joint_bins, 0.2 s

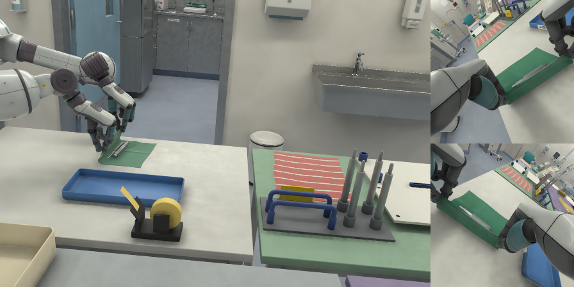R joints 112 59 -71 104 63 -69 39, 817 -288 880, -1 1 -100, 99 13 -1, 0, tips 21 48 154, 25 64 155, 9 56 79. L joints 108 19 -68 97 42 -92 62, 816 -87 878, -1 0 -100, -100 8 1, 0, tips 22 -47 154, 25 -65 155, 9 -56 79. Torso joints 292. Base. Camera 1314 -1518 1459, -8 92 -39, 99 12 8

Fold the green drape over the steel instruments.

128 120 129 115 128 130 122 0 128 128 128 128 128 128 128 128 128 128 125 129 115 127 135 121 0 128 128 128 128 128 128 128 128 128 128 128 128 128
